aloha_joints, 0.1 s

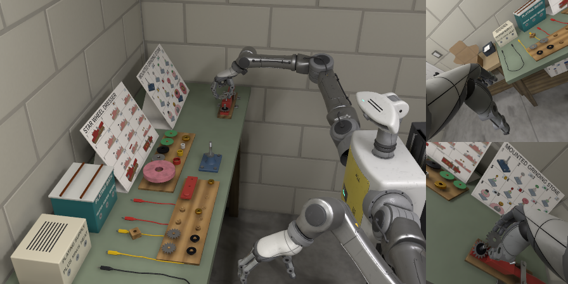R joints 62 108 -68 78 112 -50 -5, 532 -777 111, 2 1 -100, 98 -17 2, 40, tips 14 21 134, 26 78 136, 7 78 135, -11 46 60. L joints 19 90 21 137 90 -93 52, 461 401 202, 0 0 -100, -100 0 0, 104, tips 9 10 133, 25 -112 135, 7 -113 135, -11 -113 131. Torso joints 610. Base. Camera 610 1180 1083, -1 -85 -53, -100 2 0
[0.330, 1.567, 0.363, 2.393, 1.563, -1.629, 0.906, 1.00, 0.009, 0.010, 0.133, 0.025, -0.112, 0.135, 0.007, -0.113, 0.135, -0.011, -0.113, 0.131, 1.087, 1.878, -1.195, 1.354, 1.957, -0.874, -0.094, 0.39, 0.014, 0.021, 0.134, 0.026, 0.078, 0.136, 0.007, 0.078, 0.135, -0.011, 0.046, 0.060, 0.610, 0.000, 0.000, 0.000]

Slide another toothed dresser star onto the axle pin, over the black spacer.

[0.329, 1.567, 0.363, 2.393, 1.563, -1.629, 0.906, 1.00, 0.009, 0.010, 0.133, 0.025, -0.112, 0.135, 0.007, -0.113, 0.135, -0.011, -0.113, 0.131, 1.058, 1.902, -1.213, 1.409, 1.964, -0.820, -0.077, 0.25, 0.015, 0.033, 0.132, 0.025, 0.071, 0.134, 0.007, 0.073, 0.134, -0.011, 0.046, 0.060, 0.610, 0.000, 0.000, 0.000]
